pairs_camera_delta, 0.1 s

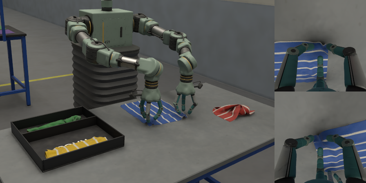R 57 120 1496, -4 94 34, 24 -32 92, 39, tips 0 -27 146, 24 14 147, -24 14 146. L 232 92 1594, -2 95 30, 85 17 -49, 39, tips 0 27 147, 24 -13 147, -24 -14 147. Base. Camera 655, 4 -94 -34

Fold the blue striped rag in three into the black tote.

R: position x=-7 y=-29 z=-5 rotation rx=+0.0 ry=-1.3 rz=-0.2 grip=+1 thumb thumb_x=+0 thumb_y=+0 thumb_z=+0 index index_x=+0 index_y=+0 index_z=+0 middle middle_x=-1 middle_y=+0 middle_z=+0 | L: position x=+0 y=-30 z=+0 rotation rx=+0.7 ry=-0.1 rz=+0.4 grip=+2 thumb thumb_x=+0 thumb_y=+0 thumb_z=+0 index index_x=+0 index_y=+0 index_z=+0 middle middle_x=-1 middle_y=-1 middle_z=+0 | base forward=+0 left=+0 turn_left=+0.0
